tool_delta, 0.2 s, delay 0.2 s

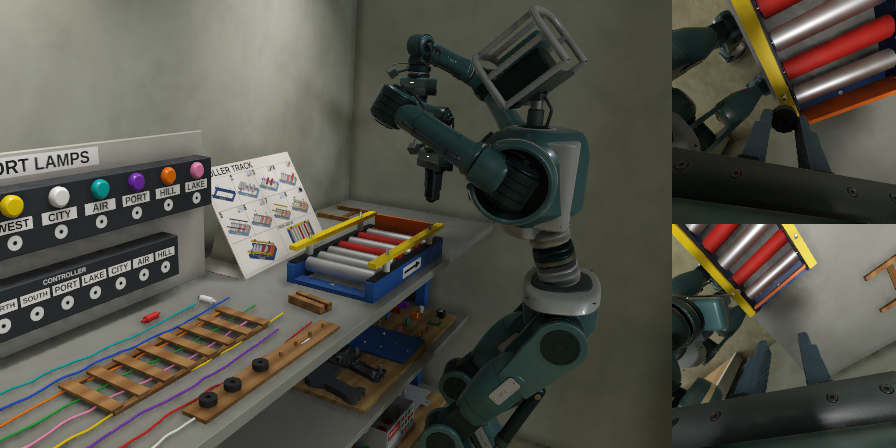R 238 158 1739, 0 100 0, -57 0 82, 32. L 280 347 1599, 0 100 0, -39 0 92, 27. Base. Camera 1365, 1 27 96, 100 -4 0

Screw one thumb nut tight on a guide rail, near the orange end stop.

R500500500500500500500 L498501524500500501489
